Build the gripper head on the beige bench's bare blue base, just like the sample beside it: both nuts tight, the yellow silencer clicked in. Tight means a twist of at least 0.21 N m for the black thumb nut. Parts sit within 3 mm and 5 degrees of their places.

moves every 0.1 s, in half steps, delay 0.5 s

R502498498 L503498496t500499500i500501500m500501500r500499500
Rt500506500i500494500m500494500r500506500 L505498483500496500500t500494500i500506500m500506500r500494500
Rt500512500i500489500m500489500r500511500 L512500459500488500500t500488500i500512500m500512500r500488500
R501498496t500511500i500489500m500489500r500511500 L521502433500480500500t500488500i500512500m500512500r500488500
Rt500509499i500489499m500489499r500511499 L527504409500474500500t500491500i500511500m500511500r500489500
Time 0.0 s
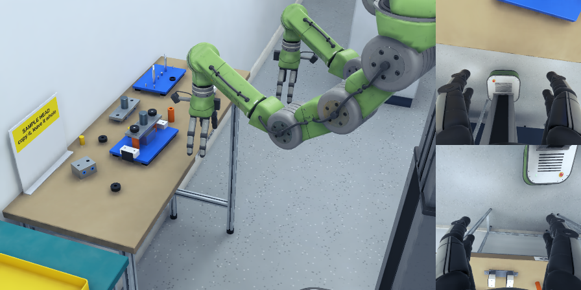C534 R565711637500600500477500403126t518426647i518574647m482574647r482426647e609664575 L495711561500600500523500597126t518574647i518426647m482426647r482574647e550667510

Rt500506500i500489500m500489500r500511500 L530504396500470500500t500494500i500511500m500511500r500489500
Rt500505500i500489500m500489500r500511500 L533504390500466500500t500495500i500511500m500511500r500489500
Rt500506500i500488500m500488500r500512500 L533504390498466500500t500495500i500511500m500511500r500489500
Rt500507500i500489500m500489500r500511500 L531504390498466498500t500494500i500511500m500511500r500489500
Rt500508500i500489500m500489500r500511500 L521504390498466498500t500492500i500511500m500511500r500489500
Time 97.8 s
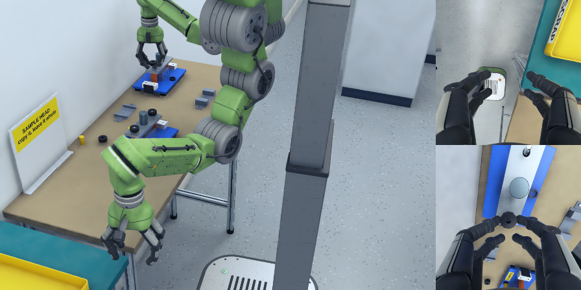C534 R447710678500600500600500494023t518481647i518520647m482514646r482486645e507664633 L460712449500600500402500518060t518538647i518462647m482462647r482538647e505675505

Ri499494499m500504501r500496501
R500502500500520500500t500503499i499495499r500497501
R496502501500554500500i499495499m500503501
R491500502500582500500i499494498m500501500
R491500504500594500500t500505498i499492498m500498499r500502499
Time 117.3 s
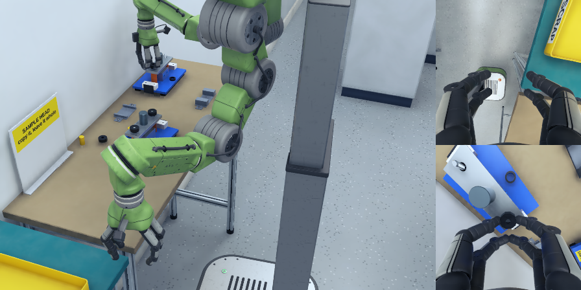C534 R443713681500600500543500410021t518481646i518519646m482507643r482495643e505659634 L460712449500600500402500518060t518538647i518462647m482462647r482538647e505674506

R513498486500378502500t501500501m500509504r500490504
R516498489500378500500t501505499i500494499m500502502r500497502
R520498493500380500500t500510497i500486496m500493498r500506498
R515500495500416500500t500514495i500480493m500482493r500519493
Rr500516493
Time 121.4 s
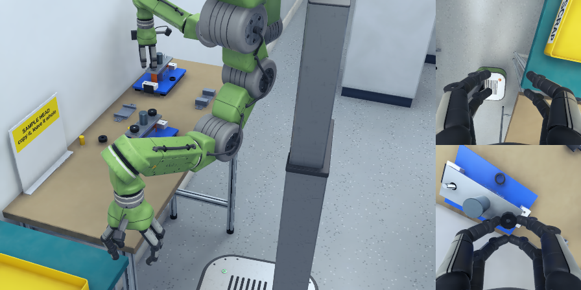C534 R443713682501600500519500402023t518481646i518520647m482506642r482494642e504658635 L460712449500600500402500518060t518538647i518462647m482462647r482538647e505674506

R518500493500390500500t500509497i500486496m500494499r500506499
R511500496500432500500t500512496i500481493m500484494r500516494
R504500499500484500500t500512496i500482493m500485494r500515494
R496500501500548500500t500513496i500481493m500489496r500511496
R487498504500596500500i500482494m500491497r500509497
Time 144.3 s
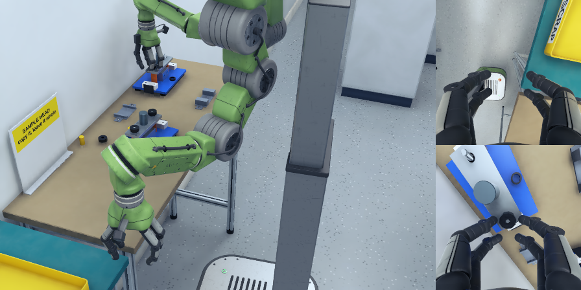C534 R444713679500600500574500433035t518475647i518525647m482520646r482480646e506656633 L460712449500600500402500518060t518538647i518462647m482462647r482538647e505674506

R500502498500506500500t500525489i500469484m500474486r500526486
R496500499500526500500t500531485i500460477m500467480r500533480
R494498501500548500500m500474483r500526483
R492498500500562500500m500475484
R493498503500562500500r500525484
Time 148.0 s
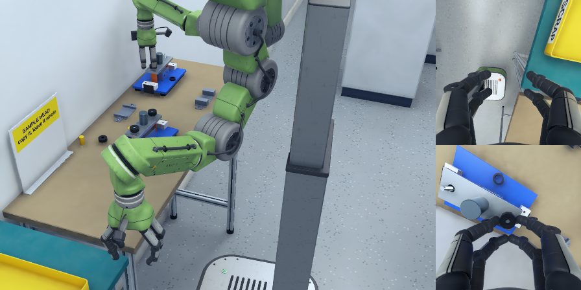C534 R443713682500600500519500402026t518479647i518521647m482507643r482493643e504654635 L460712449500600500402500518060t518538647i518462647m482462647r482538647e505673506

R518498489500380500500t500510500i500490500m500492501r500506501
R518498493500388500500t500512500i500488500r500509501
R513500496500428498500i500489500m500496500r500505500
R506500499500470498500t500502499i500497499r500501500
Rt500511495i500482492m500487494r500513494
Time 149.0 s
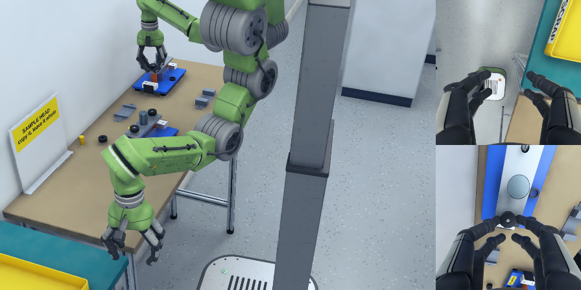C534 R447713678500600501600500491023t518480648i518519648m482513646r482487647e508661632 L460712449500600500402500518060t518538647i518462647m482462647r482538647e505673506

R496498501500538500500
R500498500
R502498500500502500500
hold
R502498500500504500500
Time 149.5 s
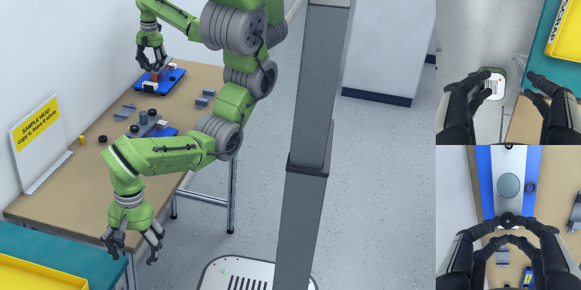C534 R446713678500600500593500464020t518482646i518518646m482504642r482495643e507659632 L460712449500600500402500518060t518538647i518462647m482462647r482538647e505673506

R500498502500526500500
R497498504500548500500
R495498505500560500500
R497498506502560500500
R499498504502540502500
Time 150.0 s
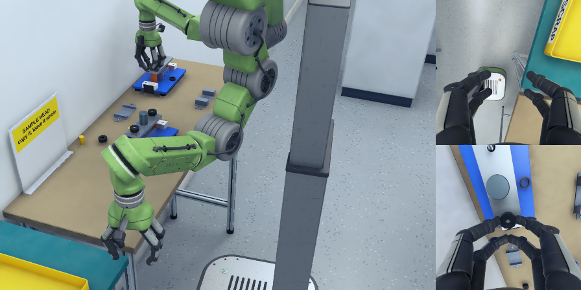C534 R445713679500600500586500449020t518482646i518518647m482504643r482495643e506658633 L460712449500600500402500518060t518538647i518462647m482462647r482538647e505673506

hold
R502498500500502500500
hold
hold
R502498502500522500500
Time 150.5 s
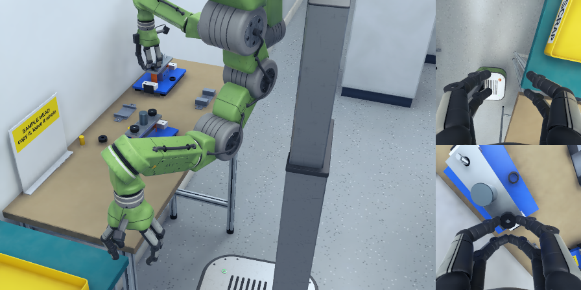C534 R444713680500600500557500418020t518482646i518518647m482504643r482495643e505656634 L460712449500600500402500518060t518538647i518462647m482462647r482538647e505673506

R499498504500544500500
R499498506500554500500
R499498506500552500500
R501498504500532500500
R502498500500512500500
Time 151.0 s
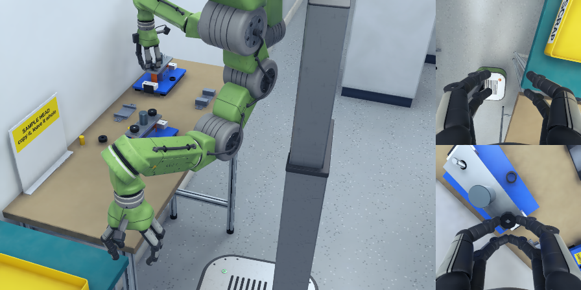C534 R443713680500600500554500416020t518482646i518518647m482504643r482495643e505656634 L460712449500600500402500518060t518538647i518462647m482462647r482538647e505673506

hold
hold
Rt501521491i500469485m500479488r500521488
Rt500507498i500489497m500492497r500508497
Rt500499500i500501500m500501500r500499500
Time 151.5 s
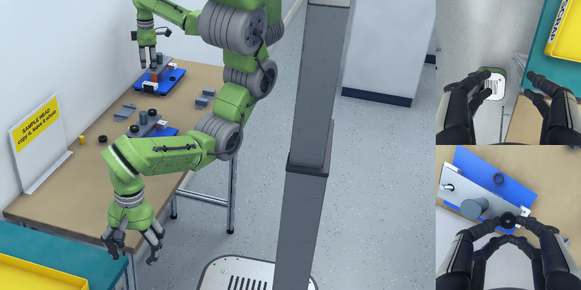C534 R443713682501600500519500402020t517482646i518518647m482504643r482495643e504653635 L460712449500600500402500518060t518538647i518462647m482462647r482538647e505673506

Rt500499500
Rt500499499i500502499m500501499r500499499
R502500498500490500500t500499500i500502500m500502500r500498500
R505498493500452500500t500495500i500505500m500508501r500493501
R508498487500408502500t500494500m500513502r500487502
R511498484500386502500t501496500i500502500m500513503r500487502
R515498486500380500500t501504500i500496500m500501503r500499502
R518500489500380500500t501511500i500490500m500498502r500503502
R518500493500388500500t500512500i500487500r500509501
R513500496500428500500t500511500i500494500m500494500r500505500
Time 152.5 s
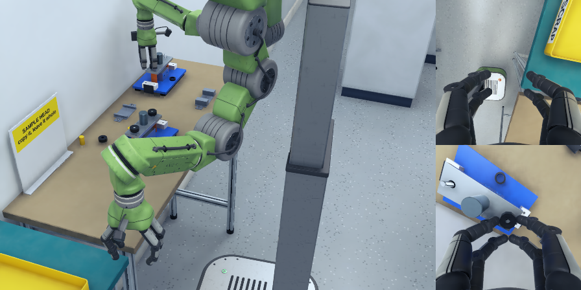C534 R443713681501600500532500405028t518478647i518522647m482509643r482491644e504654635 L460712449500600500402500518060t518538647i518462647m482462647r482538647e505673506

R506500499500470500500t500506497i500491496m500493497r500507497
Rt500515492i500475488m500479490r500519490
R502502500500504500500t500524487i500463479m500470482r500529482
R498500500500526500500t499526487i500462478m500473483r500527483
R494498501500548500500t499526487i500461478m500474484
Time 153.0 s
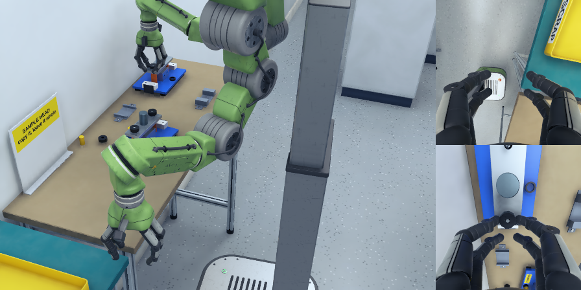C534 R446713678500600500598500478023t519480648i518519648m482516647r482485647e508660632 L460712449500600500402500518060t518538647i518462647m482462647r482538647e505673506

R493498503500560500500t500527487r500525484
R493498503500560500500
R496498501500540500500
hold
hold
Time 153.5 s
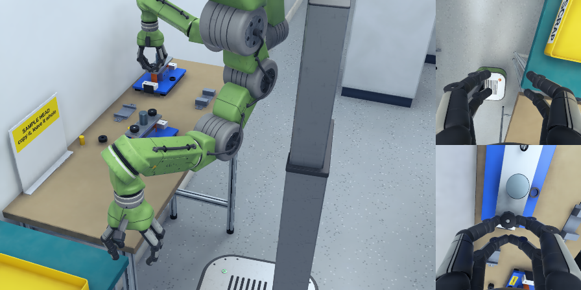C534 R447714678500600500599500485020t519481646i518518647m482505642r482495642e508660632 L460712449500600500402500518060t518538647i518462647m482462647r482538647e505673506

hold
R500498502500526500500
R497498504500550500500
R495498505500562500500
R497498506500560500500
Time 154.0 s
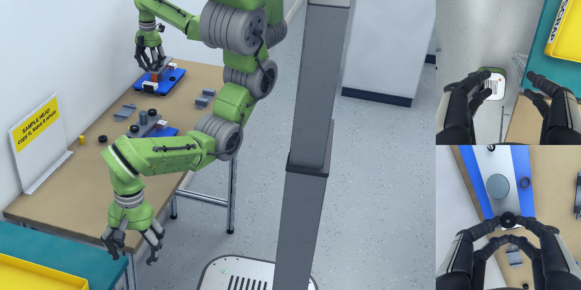C534 R445714679500600500586500449020t518482646i518518646m482505642r482495642e506658633 L460712449500600500402500518060t518538647i518462647m482462647r482538647e505673506

R499498504500540500500
hold
hold
hold
hold
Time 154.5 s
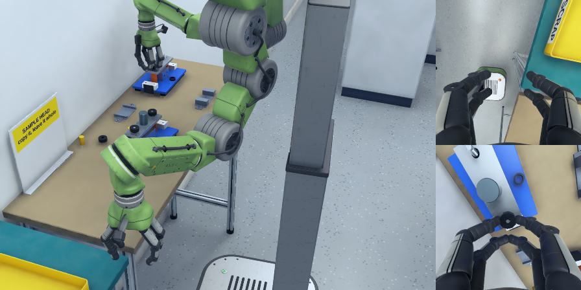C534 R444714679500600500569500427020t518482646i518518646m482505642r482495642e506656633 L460712449500600500402500518060t518538647i518462647m482462647r482538647e505673506

R502498500500518500500
R499498504500532500500
R499498504500540500500
R499496504500538500500
R502498502500526500500
hold
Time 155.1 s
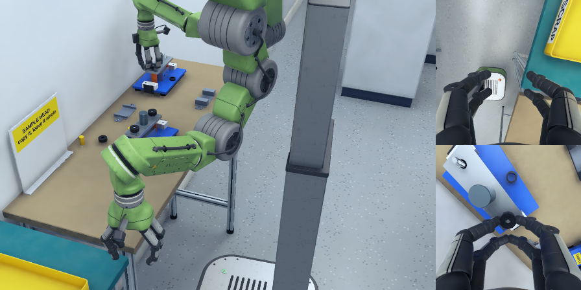C534 R443714680500600500555500417020t518482646i518518646m482505642r482495642e505655634 L460712449500600500402500518060t518538647i518462647m482462647r482538647e505673506

hold
hold
Ri499462478
Rt501514494i499479491m500486493r500514493
Rt500499500i500499500m500499500r500501500
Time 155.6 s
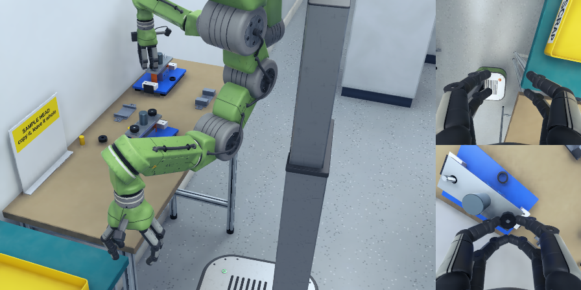C534 R443714681501600500531500405020t517482646i518518646m482505642r482495642e504654635 L460712449500600500402500518060t518538647i518462647m482462647r482538647e505673506

Ri500501500m500501500r500499500
Rt500499500i500501500m500501500r500499500
R502498500500500500500t500499499i500502499m500501499r500499499
Rt500498500i500502500m500502500r500498500
R503498496500476502500t501495500i500505500m500512502r500489502
R506498489500434502500m500514503r500487503
R511500486500402500500t501498500i500503500m500513503r500487503
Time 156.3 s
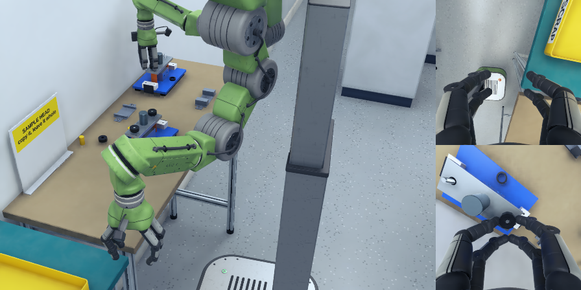C534 R443713681501600500530500405025t517479647i518520647m482507643r482493643e504654635 L460712449500600500402500518060t518538647i518462647m482462647r482538647e505673506

R515500486500392500500t501501500
R516498491500390500500t500506500i500493500m500495501r500504501
R518498493500390500500t500511500i500488500m500490500r500510500
R515500497500414500500t500512500i500488500m500490500r500510500
R509500498500454500500t500500499i500499500m500495500r500505500e502516498 Le500498500
Rt500506498i500489496m500494498r500505498
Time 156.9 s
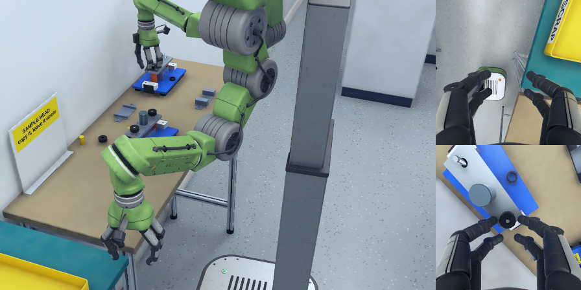C534 R444713679500600500565500424034t518474647i518524647m482519646r482481646e506656633 L460712449500600500402500518060t518538647i518462647m482462647r482538647e505673506

Rt499517492i500474488m500481490r500518490
R500500502500514500500t499527488i500463480m500470482r500530482
R496500501500536500500t499529485i500460477m500472481r500529481
R493498503500552500500t500529486m500474483r500526483
R493498503500556500500r500526484
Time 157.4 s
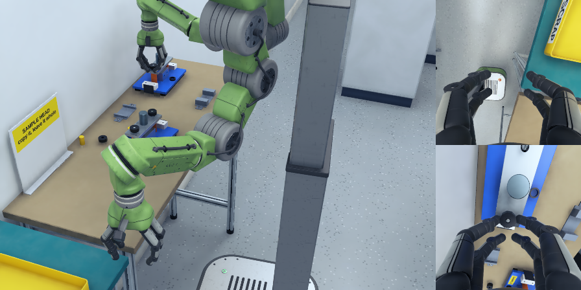C534 R447713678500600500600500492024t519480648i518520648m482512647r482488646e508660632 L460712449500600500402500518060t518538647i518462647m482462647r482538647e505673506

R495498503500558502500
R495498503500560502500t501527487
R497498504500548500500
hold
hold
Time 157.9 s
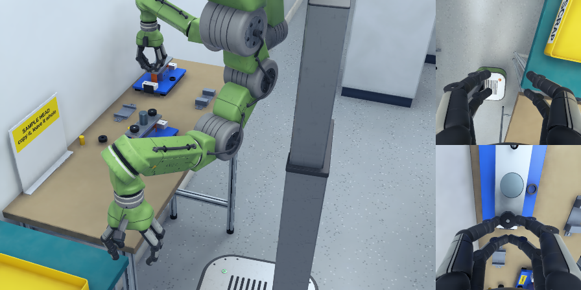C534 R446714678501600500596500472020t518481646i518518647m482505643r482495642e507660632 L460712449500600500402500518060t518538647i518462647m482462647r482538647e505673506

hold
hold
R502498500500504500500t501521491i499469485m500480488r500520489
Rt501507498i500489497m500493497r500507497
Rt500499500i500501500m500501500r500499500
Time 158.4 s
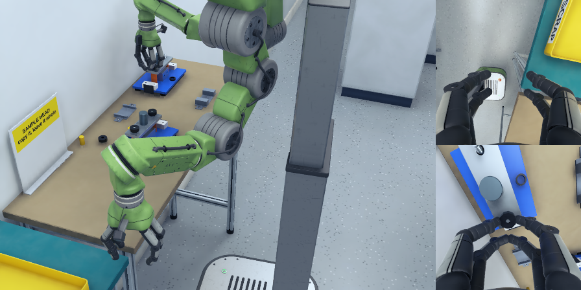C534 R444713679500600500577500436020t517482646i518518647m482505643r482495642e506657633 L460712449500600500402500518060t518538647i518462647m482462647r482538647e505673506

Rt500499500m500501500
Rt500499500i500502500m500501500r500499500
Rt500498500i500502500m500502500r500498500
Rt501495500i500505500m500507501r500492501
R502498498t502493499i500505499m500514502r500486502
Rt502496499m500514502r500486502
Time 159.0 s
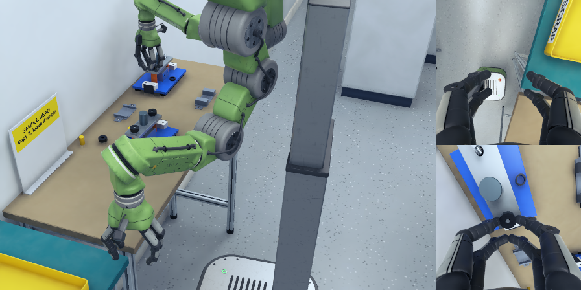C534 R444713679500600500577500436023t516480647i518519647m482507643r482493643e506657633 L460712449500600500402500518060t518538647i518462647m482462647r482538647e505673506

Rt501500500m500511502r500490502
Rm500506501r500494501
Ri500499500r500497501
R502498500i500499500m500502500
hold
Rr500499500
